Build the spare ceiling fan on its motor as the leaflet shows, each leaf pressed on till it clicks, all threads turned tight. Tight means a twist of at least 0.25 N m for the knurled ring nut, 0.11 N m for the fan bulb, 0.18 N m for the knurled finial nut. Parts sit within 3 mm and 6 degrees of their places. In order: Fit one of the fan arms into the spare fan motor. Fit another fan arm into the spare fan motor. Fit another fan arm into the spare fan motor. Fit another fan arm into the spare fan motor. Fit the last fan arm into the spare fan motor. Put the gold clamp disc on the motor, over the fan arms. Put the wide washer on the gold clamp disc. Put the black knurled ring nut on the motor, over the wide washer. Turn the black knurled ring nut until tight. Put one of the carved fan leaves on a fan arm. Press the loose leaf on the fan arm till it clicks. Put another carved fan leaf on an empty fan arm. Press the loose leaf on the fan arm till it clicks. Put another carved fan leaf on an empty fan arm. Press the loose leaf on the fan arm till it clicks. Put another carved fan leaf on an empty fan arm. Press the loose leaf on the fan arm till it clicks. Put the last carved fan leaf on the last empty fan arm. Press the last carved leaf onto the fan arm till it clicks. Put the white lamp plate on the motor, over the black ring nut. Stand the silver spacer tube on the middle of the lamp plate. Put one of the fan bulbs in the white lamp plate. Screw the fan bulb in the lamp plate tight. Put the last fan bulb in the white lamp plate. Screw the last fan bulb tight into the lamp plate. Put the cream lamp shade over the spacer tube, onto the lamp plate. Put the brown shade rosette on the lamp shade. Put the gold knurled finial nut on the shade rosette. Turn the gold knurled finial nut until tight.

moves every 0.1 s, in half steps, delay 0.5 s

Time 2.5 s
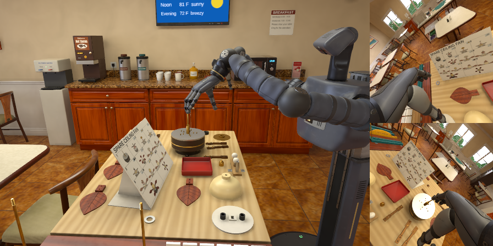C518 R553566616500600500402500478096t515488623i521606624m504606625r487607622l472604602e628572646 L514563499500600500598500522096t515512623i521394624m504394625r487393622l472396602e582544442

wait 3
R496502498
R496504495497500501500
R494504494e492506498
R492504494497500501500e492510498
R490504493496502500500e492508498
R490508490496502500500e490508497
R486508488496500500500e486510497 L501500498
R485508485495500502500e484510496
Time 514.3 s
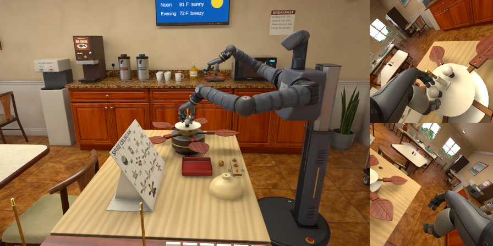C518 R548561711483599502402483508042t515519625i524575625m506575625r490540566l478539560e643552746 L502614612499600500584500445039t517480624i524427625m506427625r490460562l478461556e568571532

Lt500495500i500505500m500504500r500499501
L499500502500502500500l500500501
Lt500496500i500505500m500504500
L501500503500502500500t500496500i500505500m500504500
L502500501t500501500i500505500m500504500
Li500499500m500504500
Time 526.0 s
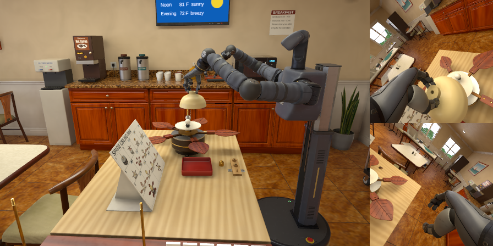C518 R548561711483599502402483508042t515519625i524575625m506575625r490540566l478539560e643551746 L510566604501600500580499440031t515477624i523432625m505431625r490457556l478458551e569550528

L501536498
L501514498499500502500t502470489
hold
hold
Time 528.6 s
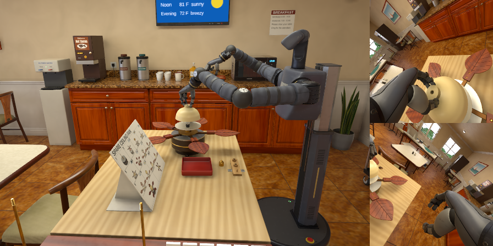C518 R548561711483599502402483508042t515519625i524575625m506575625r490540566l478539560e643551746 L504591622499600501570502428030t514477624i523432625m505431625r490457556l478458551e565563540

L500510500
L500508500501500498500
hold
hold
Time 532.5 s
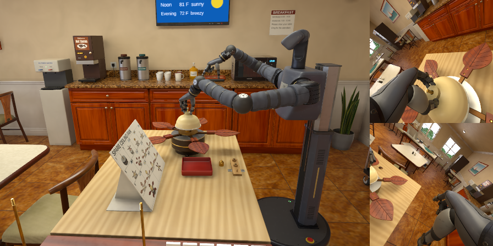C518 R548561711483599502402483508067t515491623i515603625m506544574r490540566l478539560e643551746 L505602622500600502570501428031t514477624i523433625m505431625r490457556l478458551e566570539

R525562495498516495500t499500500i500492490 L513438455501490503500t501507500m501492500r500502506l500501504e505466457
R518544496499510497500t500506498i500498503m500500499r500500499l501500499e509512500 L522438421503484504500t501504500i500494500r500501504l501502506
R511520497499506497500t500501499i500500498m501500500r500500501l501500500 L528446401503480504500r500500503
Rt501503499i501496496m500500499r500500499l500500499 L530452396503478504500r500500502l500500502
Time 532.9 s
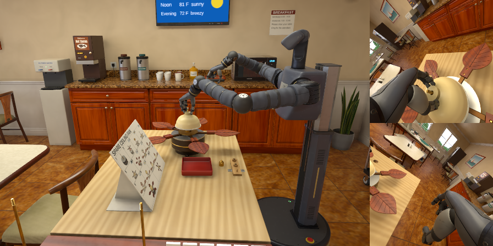C518 R553574710487599503403487520040t516512614i515590625m506543574r490540566l478539560e648555747 L505602623500600502570501428036t513480624i523430625m505428625r490457556l478458551e566569540

R501502498t501507499i502490494m500500497r500500497l500500498 L531462394504478502500r500500502l500500502
Rt500498500i500500497m500500501r500500501l500500501 L530462396504478502500r500500502
Rr500500502l500500501 L530464396501476503500r500500502
Rm500500502 L531466394501476503500r500500502
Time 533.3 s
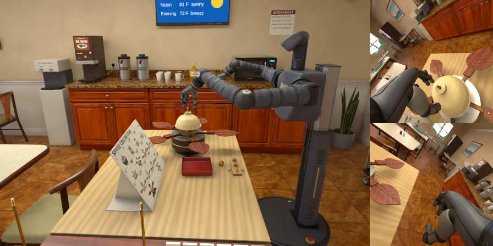C518 R559588710491600503406491532030t516516608i515579614m506543574r490540566l479539560e651559747 L507590614498600503574504433054t514488624i524420625m506419625r490460561l478460555e567563530

L531468392503478504500l501501501
L531468392503478504500
L531468394500478504500
L531468394500478504500e567486443
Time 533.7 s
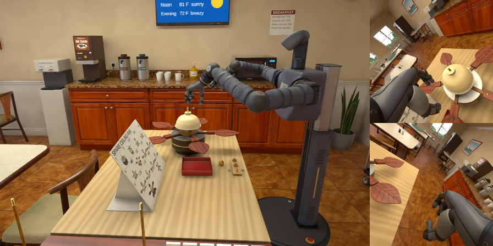C518 R559589710492600503406492533022t516521606i517572608m506543573r490540564l479539558e651558747 L513580592494600505584508446054t514488624i524419625m506419625r490460564l478460559e576561511

L531468394501478503500e569488446
L531468394501478503500e567492454
L530468396500478504500e567496459
L529468400500478504500e564496466
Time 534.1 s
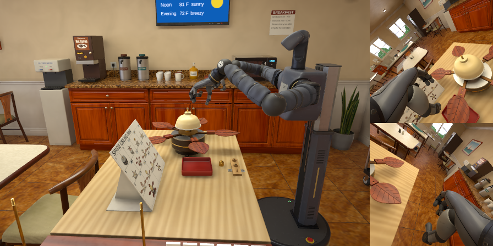C518 R559589710492600503406492533029t516516607i516577607m506543575r490540566l478539560e651558747 L520573568490599505592512462054t514488624i524419625m506419625r490460566l479461560e588560495

L523476419499482502500e553496474
L517482443499488502500
L508492472
hold
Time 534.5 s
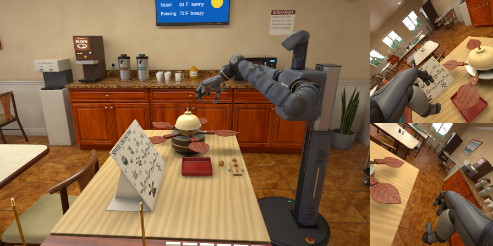C518 R559588710492600503406492533029t516516607i516577607m506543575r490540566l478539560e651558747 L527566545486599504596515478054t514488624i524419625m506419625r490460566l479461560e603558483

hold
hold
hold
B500500502
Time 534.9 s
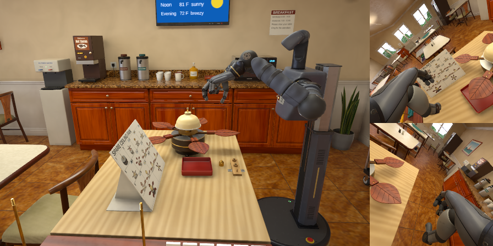C518 R560588709492600503406491533029t516516607i516577607m506543575r490540566l478539560e651558747 L532560528482598502598518491054t514488624i524419625m506419625r490460566l479461560e615557477

B500500507
B500500514
B500500522
R499498497 L502500496 B500500529
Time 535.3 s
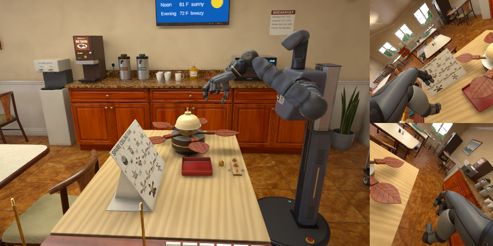C518 R559589710492600503406492533029t516516607i516577607m506543575r490540566l478539560e651558747 L532560527482598501598518491054t514488624i524419625m506419625r490460566l479461560e616557477

B500500535
B500500541
B500500547
B500500553
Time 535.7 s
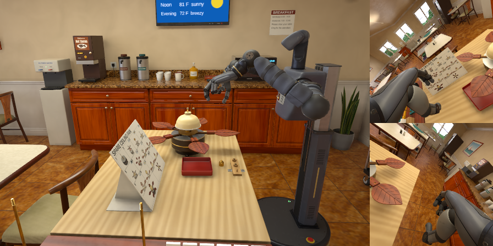C518 R557589708492600502405492531029t516516607i516577607m506543575r490540566l478539560e648558747 L533560524482598501598518493054t514488624i524419625m506419625r490460566l479461560e618557476

R499500497 L501500498 B500500558
L501500498500498500500 B500500563
L501500498 B500500567
B500500571
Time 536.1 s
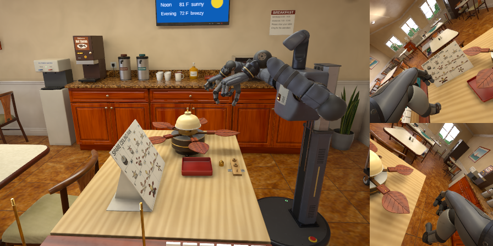C518 R548588695492600502403492522029t516516607i516577607m506543575r490540566l478539560e634558744 L543560510482598499598518503054t514488624i524419625m506419625r490460566l479461560e632557471

B500500575
B500500578
L503500499 B500500580
B500500582
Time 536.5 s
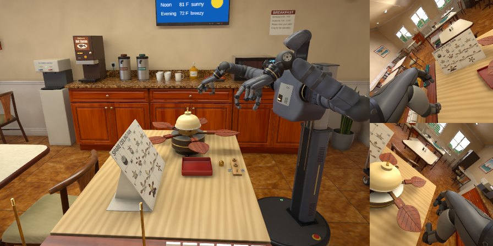C518 R534588673492600500400492504029t516516607i516577607m506543575r490540566l478539560e610558736 L561560490483598496596517521054t514488624i524419625m506419625r490460566l479461560e656557467

B500500584
B500500585
B500500585
B500500585
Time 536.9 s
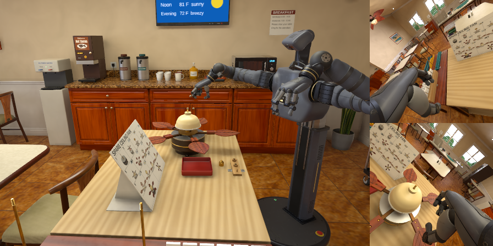C518 R523588641492600498402492482029t516516607i516577607m506543575r490540566l478539560e583558720 L590560469484598492589518542054t514488624i524419625m506419625r490460566l479461560e688557467

B500500584
B500500582
B500500579
B500500576
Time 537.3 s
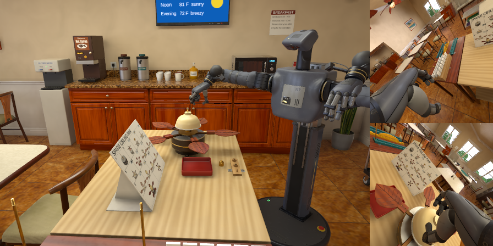C518 R519588603492600496410492458029t516516607i516577607m506543575r490540566l478539560e558558695 L628560453487598489576518563054t514488624i524419625m506419625r490460566l479461560e723557477

B500500573
B500500570
B500500566
B500500561
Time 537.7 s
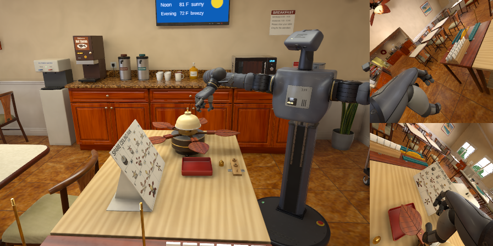C518 R525588566494600495423492437029t516516607i516577607m506543575r490540566l478539560e540558664 L668560448490598486558518580054t514488624i524419625m506419625r490460566l479461560e754557494

B500500555
R499500502 L497498501 B500500549
B500500544
B500500538
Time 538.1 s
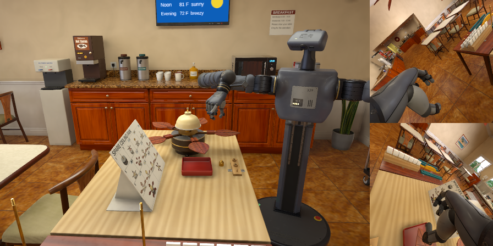C518 R538588535495600493439492421029t516516607i516577607m506543575r490540566l478539560e530558634 L703560452493598484539518591054t514488624i524419625m506419625r490460566l479461560e777557516

L498500499 B500500531
R499500502 B500500524
B500500517
R496500503 L498500499500502500500 B500500511
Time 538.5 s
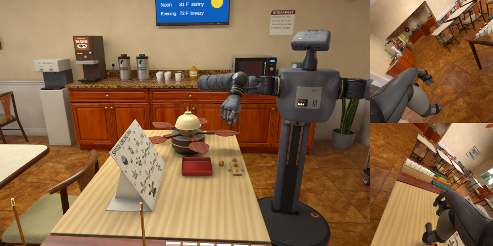C518 R552588514496600493453492412029t516516607i516577607m506543575r490540566l478539560e528558610 L729560460496598483523518596054t514488624i524419625m506419625r490460566l479461560e791557535

B499500504
B494500500
L499498502 B486500499
B476500500
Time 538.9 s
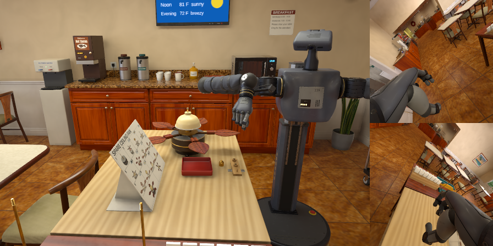C518 R562588503497600492462492408029t516516607i516577607m506543575r490540566l478539560e529558596 L743560466498598483513518598054t514488624i524419625m506419625r490460566l479461560e797557547

B467500500
B459500500
B451500500
B444500500
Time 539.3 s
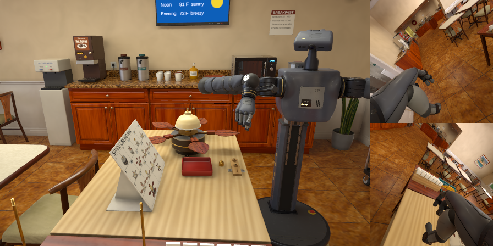C518 R564589502497600492464492407029t516516607i516577607m506543575r490540566l478539560e529558595 L746560468498598483512517598054t514488624i524419625m506419625r490460566l479461560e798557551

B439500500
B436500500
B433500500
B431500500
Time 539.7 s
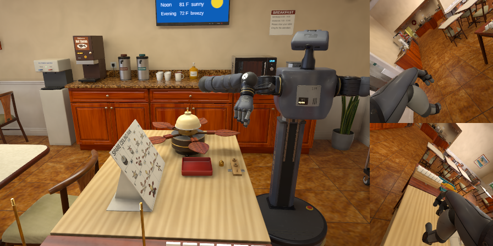C518 R565589515497600492464492407029t516516607i516577607m506543575r490540566l478539560e530558608 L747560481498598483512517598054t514488624i524419625m506419625r490460566l479461560e800557564

B431500500
B432500500
B435500500
B439500500
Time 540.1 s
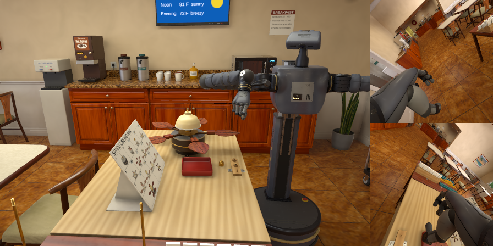C518 R568588541497600492464492407029t516516607i516577607m506543575r490540566l478539560e534558634 L750560507498598483512518598054t514488624i524419625m506419625r490460566l479461560e803557589

B445500500
B451500500
B459500500
B467500500
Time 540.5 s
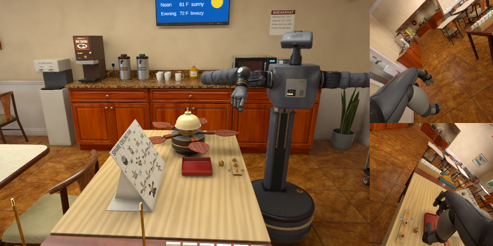C518 R572588571497600492464491407029t516516607i516577607m506543575r490540566l478539560e537558663 L754560537498598482512518598054t514488624i524419625m506419625r490460566l479461560e807557619

R500502496 B476500500
B485500500
hold
B497500504
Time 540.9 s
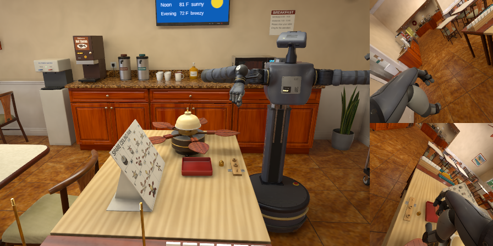C518 R575588595497600492464491407029t516516607i516577607m506543575r490540566l478539560e540558688 L757560562498598482512518598054t514488624i524419625m506419625r490460566l479461560e810557643

B496500510
B492500517
B489500523
R503496504 L503498506 B486500530
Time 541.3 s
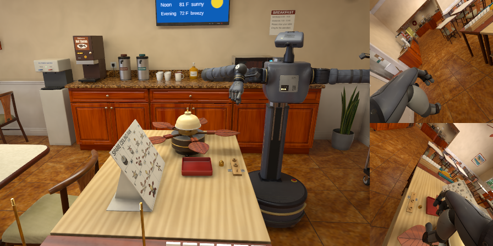C518 R576588607497600492464491407029t516516607i516577607m506543575r490540566l478539560e541558699 L758560573498598482512518598054t514488624i524419625m506419625r490460566l479461560e811557655

B483500536
R501500498 B480499542
B478499548
L503498504 B475499553
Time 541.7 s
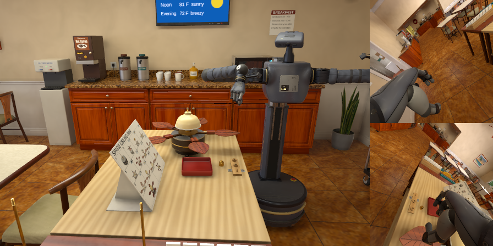C518 R579589605497600492466492406029t516516607i516577607m506543575r490540566l478539560e542558697 L762560576499598483510517598054t514488624i524419625m506419625r490460566l479461560e813557660

B472499557
B470498562
R502500501 L498500504500498500500 B468498567
L501500503 B466498570
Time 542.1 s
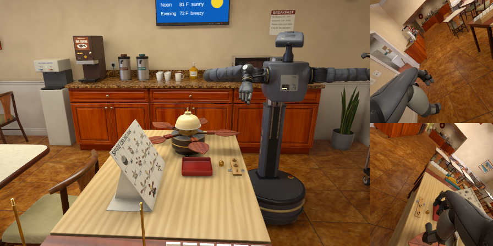C518 R592589602498600492476492403029t516516607i516577607m506543575r490540566l478539560e545558689 L776560592501598483499517598054t514488624i524419625m506419625r490460566l479461560e818557681

B464498573
B463497578
B462497581
B460497581
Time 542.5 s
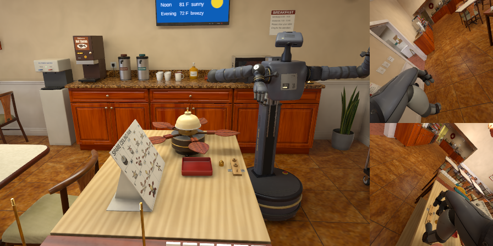C518 R612588600500600492493492401029t516516607i516577607m506543575r490540566l478539560e551558678 L796560623503598483482518597054t514488624i524419625m506419625r490460566l479461560e822557717

B459497582
B459497584
B459496585
B459496585
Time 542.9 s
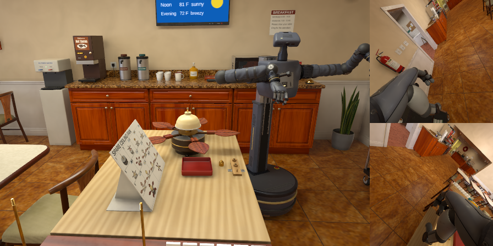C518 R640589603501600492515492402029t516516607i516577607m506543575r490540566l478539560e563558665 L814560666507598484461517590054t514488624i524419625m506419625r490460566l479461560e817557763

B460496583
B460497581
B460497580
B461497580
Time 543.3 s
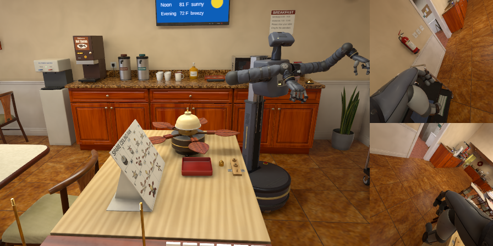C518 R668588613503600492539492408029t516516607i516577607m506543575r490540566l478539560e578558654 L821560718511598486439517578054t514488624i524419625m506419625r490460566l479461560e800557813

B463497578
B464497574
B466497570
B467497566
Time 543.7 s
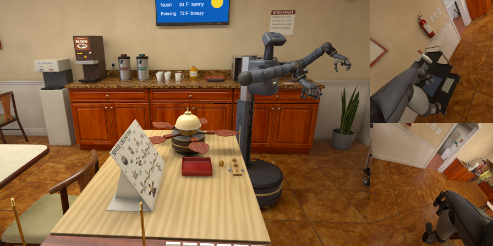C518 R694588631505600493561492422029t516516607i516577607m506543575r490540566l478539560e596558648 L815560771514598490422517560054t514488624i524419625m506419625r490460566l479461560e771557858

B469497562
B472498557
R499500497 L501500498 B475498551
B477498547
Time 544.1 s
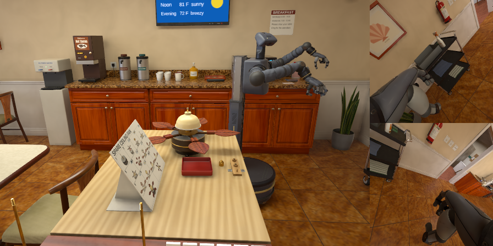C518 R713588653507600495578492438029t516516607i516577607m506543575r490540566l478539560e614558646 L797560817516598493410517539054t514488624i524419625m506419625r490460566l479461560e734557891

L502500496 B479498542
B482498536
R498500499 B485499530
L502500496 B488499524
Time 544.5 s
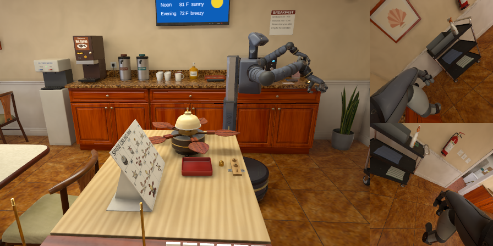C518 R724588674508600496589491455029t516516607i516577607m506543575r490540566l478539560e629558647 L775560851517598496404518521054t514488624i524419625m506419625r490460566l479461560e698557911

B492499519
B495499513
R501500498 L503500499500502500500 B497499507
L503500499 B495499503
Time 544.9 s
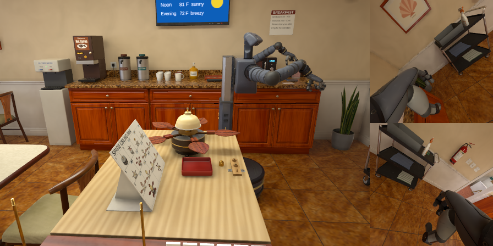C518 R729588688508600497594492467029t516516607i516577607m506543575r490540566l478539560e638558650 L756560871517598499402518508054t514488624i524419625m506419625r490460566l479461560e673557921

B488499502
B478499501
B467499496
B458500492
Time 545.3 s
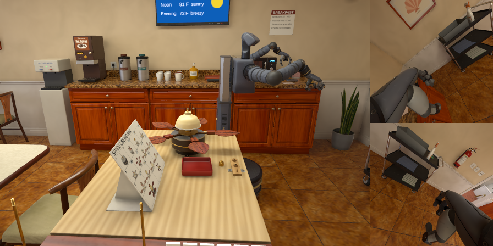C518 R730588694508600498596491472029t516516607i516577607m506543575r490540566l478539560e641558651 L748560878518598500402518503054t514488624i524419625m506419625r490460566l479461560e661557924

B450500491
R496500498 B443500492
B438501493
B435501493
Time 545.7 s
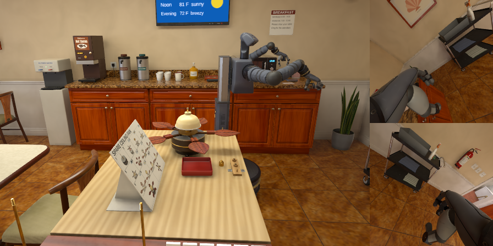C518 R728589697508600498596492474029t516516607i516577607m506543575r490540566l478539560e638558652 L742561881517599500401517502054t514488624i524419625m506419625r490460566l479461560e654557925

B432501494
B432501496
B433501496
B437501497
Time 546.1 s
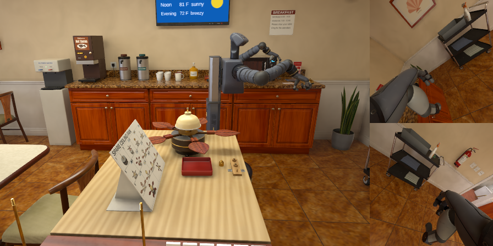C518 R706589697508600498596492474029t516516607i516577607m506543575r490540566l478539560e617558652 L720560881517598500402517502054t514488624i524419625m506419625r490460566l479461560e633557925

B441502497
B448502498
B455501500
B464501503
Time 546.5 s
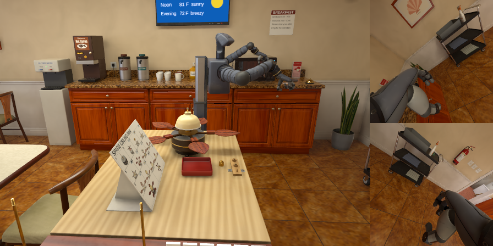C518 R676588697508600498596492473029t516516607i516577607m506543575r490540566l478539560e587558653 L691560881518598500402518502054t514488624i524419625m506419625r490460566l479461560e605557925

B473501502
B484501501
hold
B499501497
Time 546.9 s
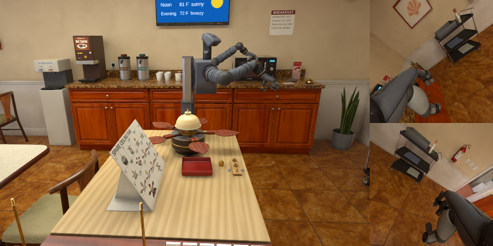C518 R649588696508600498596491472029t516516607i516577607m506543575r490540566l478539560e560558653 L666560880518598500402518503054t514488624i524419625m506419625r490460566l479461560e580557925

B500501489
B500501480
R495498497 L496498498 B501501472
B500501464
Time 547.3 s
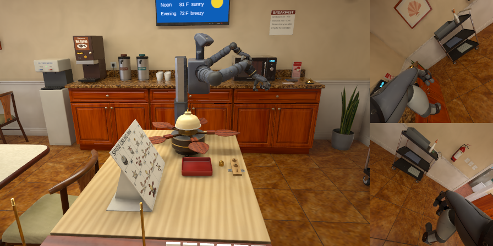C518 R637588697509600498596491472029t516516607i516577607m506543575r490540566l478539560e548558653 L654560881518598500402518503054t514488624i524419625m506419625r490460566l479461560e568557926

L502500496 B500501457
B500501451
R498500499 B500501444
B500501438
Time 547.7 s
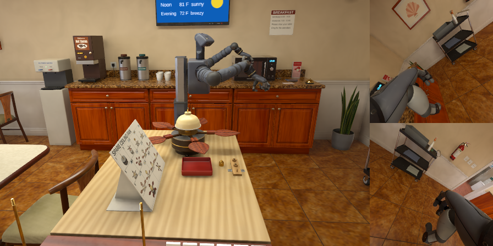C518 R635589693508600497595492470029t516516607i516577607m506543575r490540566l478539560e544558653 L657560877518598499402518506054t514488624i524419625m506419625r490460566l479461560e571557924

L499498497 B500501434
B500501429
B500501425
R498500499 B501501422
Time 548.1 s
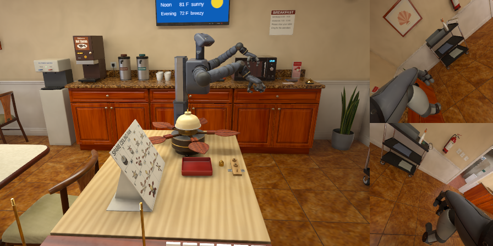C518 R621588680508600497590492458029t516516607i516577607m506543575r490540566l478539560e526558651 L666560859517598497403518518054t514488624i524419625m506419625r490460566l479461560e588557917

B501501420
B500501417
B500501416
L498500499 B501501417
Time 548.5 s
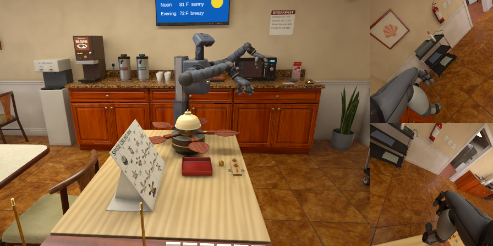C518 R596588662507600495580492441029t516516607i516577607m506543575r490540566l478539560e498558653 L677560829516598494409518537054t514488624i524419625m506419625r490460566l479461560e611557901

B501501417
B500502418
B500502420
L498498504 B501502424
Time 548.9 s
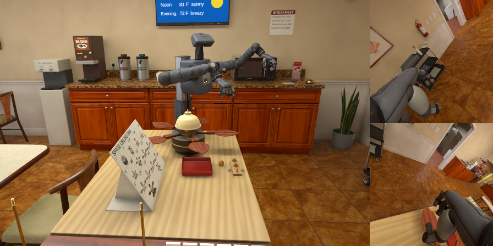C518 R563589648505600494564492423029t516516607i516577607m506543575r490540566l478539560e465558663 L681560790514598490420517558054t514488624i524419625m506419625r490460566l479461560e635557877

B501502428
B501502432
B501502436
B501502442
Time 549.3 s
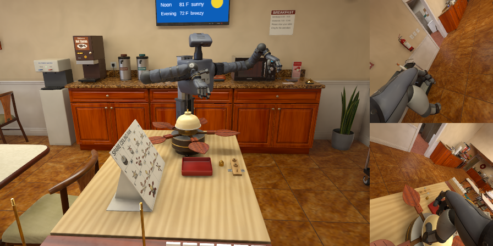C518 R526589642504600493543492410029t516516607i516577607m506543575r490540566l478539560e434558681 L675560750511598487437517576054t514488624i524419625m506419625r490460566l479461560e652557845

B501502448
R502498501 L501500503 B501502455
B501502462
B501502469
